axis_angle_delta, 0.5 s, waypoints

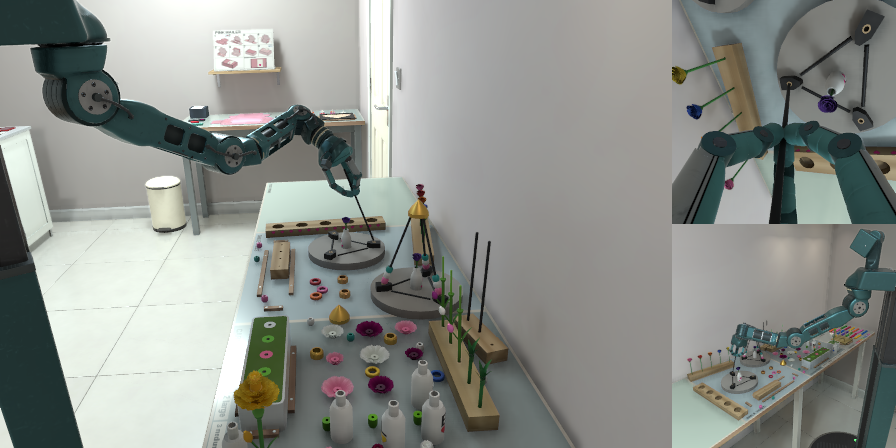R 711 27 189, 34 -23 -91, -17 94 -30, 0, tips 0 -9 152, 7 4 152, -7 4 152. Base. Camera -76 -1069 620, 52 78 -36, 83 -56 -3

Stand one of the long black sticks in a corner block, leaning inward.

position: 0.1 -0.1 -0.5; gripper: 0.0; thumb: 0.0 1.0 -0.6; index: -1.1 -1.0 -0.8; middle: 1.2 -1.0 -0.8
base: 0.0 0.0 0.0
